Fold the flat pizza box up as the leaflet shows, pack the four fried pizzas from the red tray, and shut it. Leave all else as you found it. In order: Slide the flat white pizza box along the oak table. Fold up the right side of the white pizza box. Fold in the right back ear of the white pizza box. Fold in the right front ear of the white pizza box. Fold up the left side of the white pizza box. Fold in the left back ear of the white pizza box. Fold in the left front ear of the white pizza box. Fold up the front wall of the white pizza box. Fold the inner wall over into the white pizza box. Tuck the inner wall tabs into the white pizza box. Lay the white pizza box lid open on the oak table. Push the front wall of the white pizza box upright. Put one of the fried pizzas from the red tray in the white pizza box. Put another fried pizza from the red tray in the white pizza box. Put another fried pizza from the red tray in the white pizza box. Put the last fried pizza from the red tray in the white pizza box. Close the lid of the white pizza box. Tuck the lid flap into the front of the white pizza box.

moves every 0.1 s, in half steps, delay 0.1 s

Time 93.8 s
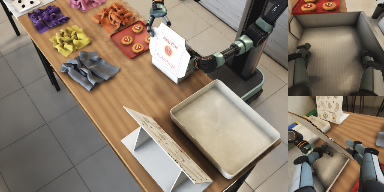C556 R514780541500551414403521512050t500466646i512533647m488534647e570786633 L546827534453562563582505557126t500574645i512428647m488426646e639787541

R493482472491502513500m500497499 Lt500485504
R489470454486504522500 Lm500510503
R487464446484506528500 Lm500511503
R487466446483506528500t500501500 Lt500484504
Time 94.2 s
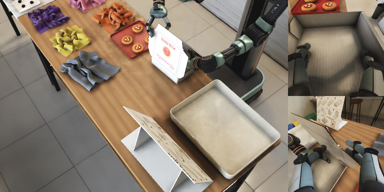C556 R512774533491543410401507513048t500466646i512532647m488531646e573785627 L546828534453562563582505557126t500575645i512428647m488426646e639787541

R485476450482502531500 Lm500512503
R480486454481496534500m500499501 Lm500512504
R477496458478490537500 Lt500483505m500513504
R475506463475486541500
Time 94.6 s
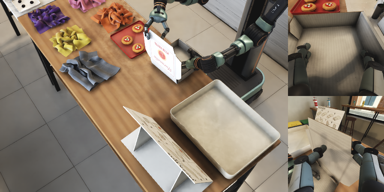C556 R508769523485528405402486512047t500467646i512532647m488531646e575785623 L546828534453562563582505557126t500575645i512428647m488426645e639787541

R474510470475488541500
R476510474479490544500m500501500 Lt500482505m500514505
R486508485490498547500 Lm500515505
R494508496497508548500
